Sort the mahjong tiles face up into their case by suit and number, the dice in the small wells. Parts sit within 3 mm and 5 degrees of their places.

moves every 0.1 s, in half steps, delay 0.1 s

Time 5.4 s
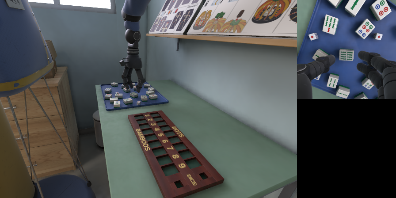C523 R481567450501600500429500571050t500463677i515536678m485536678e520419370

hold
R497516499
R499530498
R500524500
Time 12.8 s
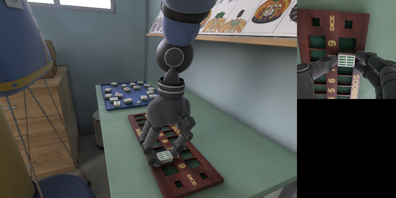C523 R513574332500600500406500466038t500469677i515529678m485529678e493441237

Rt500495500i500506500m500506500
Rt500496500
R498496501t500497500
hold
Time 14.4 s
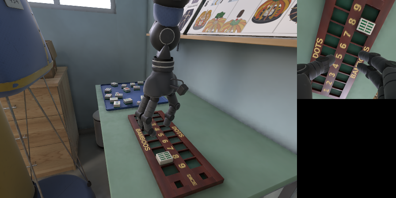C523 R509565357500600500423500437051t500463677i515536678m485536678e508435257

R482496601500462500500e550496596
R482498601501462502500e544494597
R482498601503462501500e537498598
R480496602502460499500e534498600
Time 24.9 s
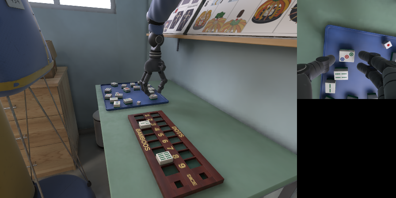C523 R509570445500600500411500455051t500463677i515536678m485536678e529441349

hold
R497500499
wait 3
R500514500t500505500i500494500m500494500
R499528498
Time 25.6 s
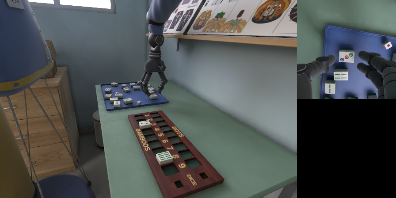C523 R509571445500600500411500455051t500463677i515536678m485536678e529441348

R497524499t500506500i500494500m500494500
R498508501t500506500i500494500m500494500
Rt500506500i500494500m500494500
Rt500501500i500498500m500498500
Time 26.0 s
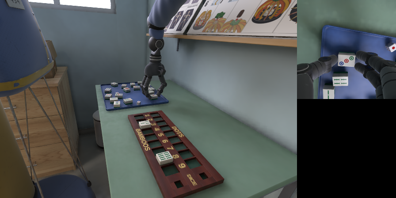C523 R509575445500600500411500455038t500469677i515530678m485530678e530444349

Rt500503499i500497499m500497499
Rt500507498i500495498m500495498
R498488501
R498476501t500508498
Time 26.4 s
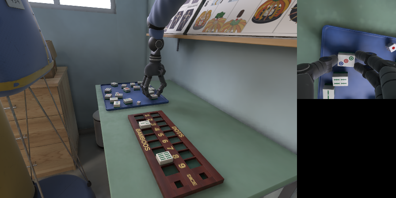C523 R509575445500600500411500455036t500469677i515528678m485528678e530444349

R498464496i500495499m500495499
R500458487
R500460470e498468467
R501468452500502500500e499474453
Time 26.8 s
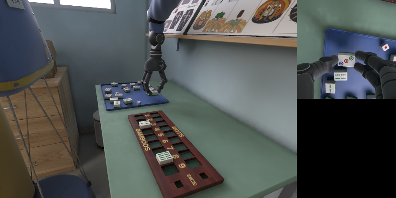C523 R509568442500600500411500455036t500470677i515528678m485528678e530440346

R505476434500504500500
R506484419498506501500
R507494408498506501500
R508496402498506501500
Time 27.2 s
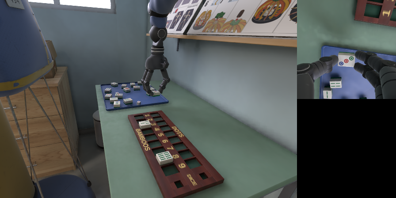C523 R511564427500600500409500458036t500470677i515528678m485528678e530436332

R507496400e491496400
R507496403500504500500e486494403
R507496403500506500500e482496400
R508498402498506501500
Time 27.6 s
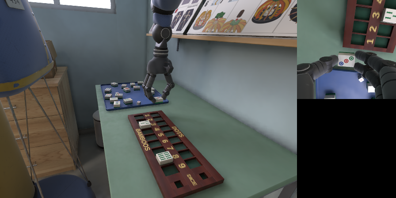C523 R513564403500600501408500462036t500470677i515528678m485528678e527434305

R508498407498506501500
R507498412
R504500427497504499500
R503504443e482502442
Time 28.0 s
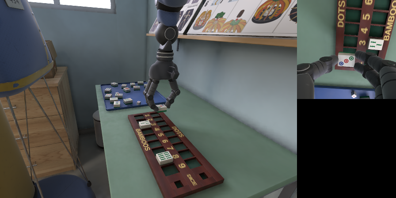C523 R515564386500600501406500465036t500470677i515528678m485528678e523435289

R501514465500502500500
R501524481500502500500
R500530491
R497526499
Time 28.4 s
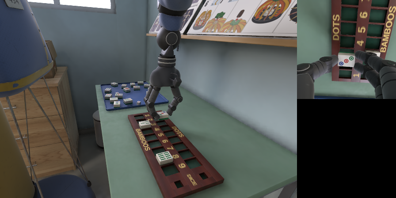C523 R515568379500600500406500466036t500470677i515528678m485528678e520437281

R496514502
hold
hold
hold
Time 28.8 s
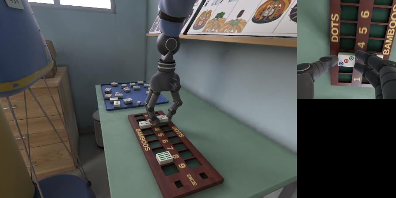C523 R515571379500600500406500467036t500470677i515528678m485528678e521440281

hold
hold
hold
R496496502
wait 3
R498502501500498500500
R498506501
R498508501
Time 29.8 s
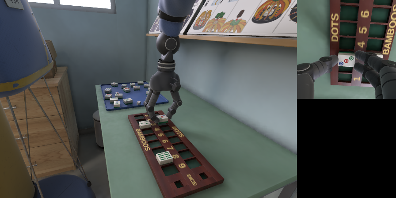C523 R515571379500600500406500466036t500470677i515528678m485528678e521440281

R496506502
R496506502
R498506501
R498504501
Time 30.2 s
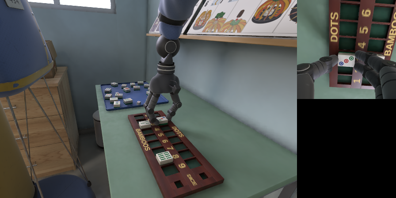C523 R515573379500600500406500466036t500470677i515528678m485528678e521442282

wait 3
Rt500504499i500497499m500497499
R498496501t500499500i500499500m500499500
Rt500498500i500502500m500502500
Rt500497500i500503500m500503500
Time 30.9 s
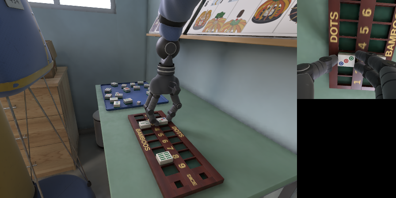C523 R515574379500600500406500466037t500469677i515529678m485529678e521442282

Rt500497500i500505500m500505500
Rt500494500i500507500m500507500
Ri500505500m500505500
hold
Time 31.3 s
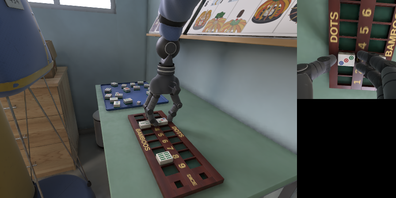C523 R515574379500600500406500466048t500464677i515534679m485534679e521442282

Rt500499500
hold
R498490501
R498476501
R492468507e496478502
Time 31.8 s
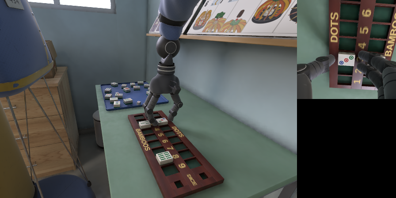C523 R515572379500600500406500466052t500462677i515536678m485536679e521441281

R484466516
R468470529
R452476542500502500500
R438484554500504500500
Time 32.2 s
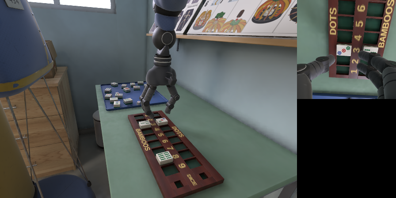C523 R511566383500600501406500466052t500462677i515536678m485536679e521437284

R429492562498504501500
R423498567498504501500e524500590
R421500568500504500500
R419498569500504500500
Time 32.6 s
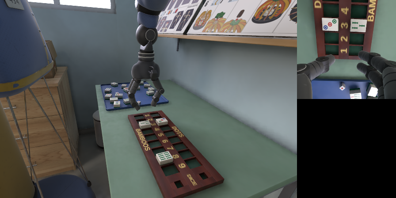C523 R496565396500600500405500469052t500462677i515536678m485536679e526436301

R421496568500504500500
R421496568500506500500e512506601
R419498569e508506603
R419500569501504502500e501508606
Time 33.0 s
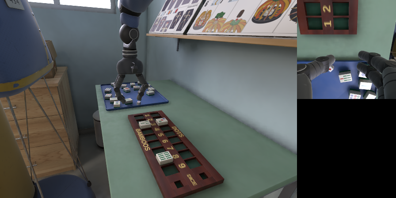C523 R480565410501600500404501473052t500462677i515536678m485536679e530437324

R419500569501504502500
R426504565501504502500
R436516558500504500500
R450524543
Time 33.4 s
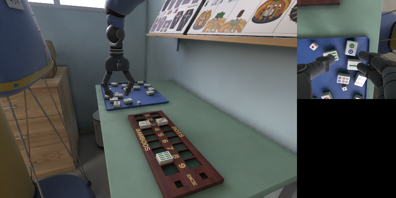C523 R464566424500600500403500475052t500462677i515536678m485536679e529439348

R465524528501502502500
R481514515
R491504505
hold
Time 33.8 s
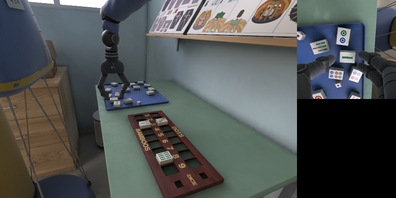C523 R458571430500600500403500477052t500462677i515536678m485536679e528444360

hold
hold
R496516502t500506500i500494500m500494500
R496530502
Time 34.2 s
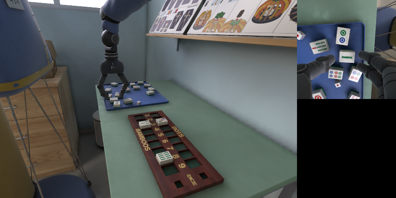C523 R457572430500600500403500477050t500463677i515535678m485535679e528446360

R496526502t500506500i500494500m500494500e500518504
R498510501t500506500i500494500m500494500e500502500
Rt500506500i500494500m500494500e500502496
Rt500502499i500499499m500499499
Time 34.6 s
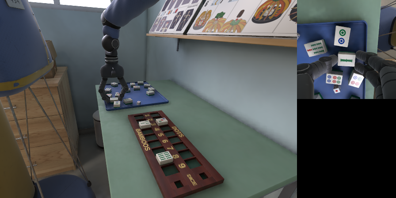C523 R457576430500600500403500477037t500469677i515529679m485529679e528448361

Rt500504498i500497499m500497499
R498498501t500508497i500495498m500495498
R499488503t500507498
R498476501
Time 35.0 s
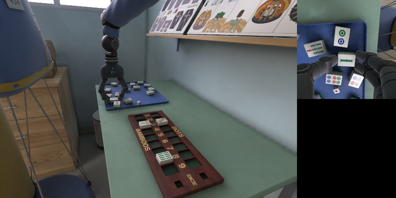C523 R457575430499600500403499477036t500470676i515529678m485529678e528447361

R501464497
R507458492499498498500
R516460480
R529468466500498500500
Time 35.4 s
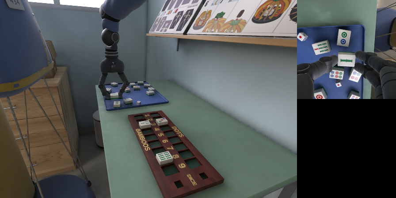C523 R459567427500600500403500476036t500470676i515529678m485528678e528441356

R541478450500496500500
R550486441500496500500e509484399
R558490434500496500500e505486388
R560494431498494501500e503492380
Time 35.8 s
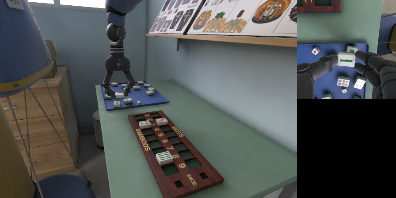C523 R470564415500600501404500473036t500470676i515529678m485528678e530437336

R559498429497494499500e500498382
R560498431499494498500e492496386
R558498434e488498390
R555496438499496498500e486498394
